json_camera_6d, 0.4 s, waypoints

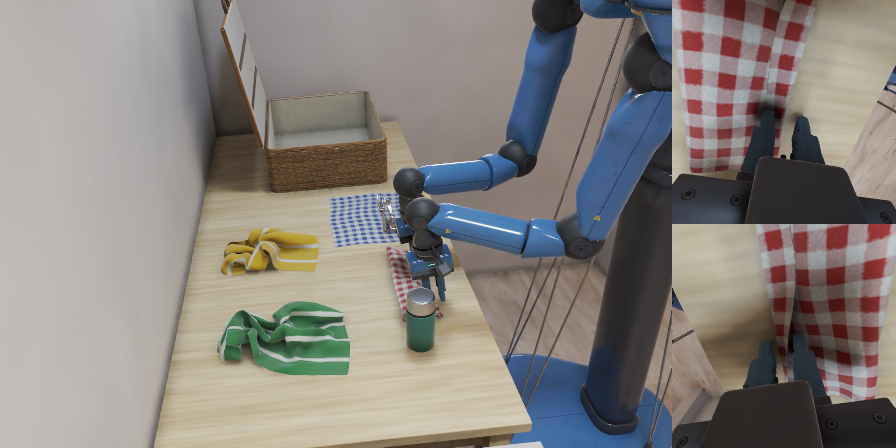R 217 88 1579, 20 83 52, -97 22 3, 20. L 230 165 1450, 20 83 52, 98 -22 -3, 20. Base. Camera 926, -6 -85 -52
{"right": {"position": [0.217, 0.088, 1.579], "rotation": [0.089, 0.513, -0.854, -0.975, 0.220, 0.031], "gripper": 0.020}, "left": {"position": [0.230, 0.165, 1.450], "rotation": [-0.089, -0.513, 0.854, 0.975, -0.219, -0.030], "gripper": 0.020}, "base": [0.000, 0.000, 0.000]}

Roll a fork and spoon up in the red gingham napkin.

{"right": {"position": [0.260, 0.086, 1.581], "rotation": [0.088, 0.512, -0.854, -0.968, 0.245, 0.047], "gripper": 0.020}, "left": {"position": [0.273, 0.163, 1.453], "rotation": [-0.084, -0.516, 0.853, 0.968, -0.244, -0.052], "gripper": 0.020}, "base": [0.000, 0.000, 0.000]}
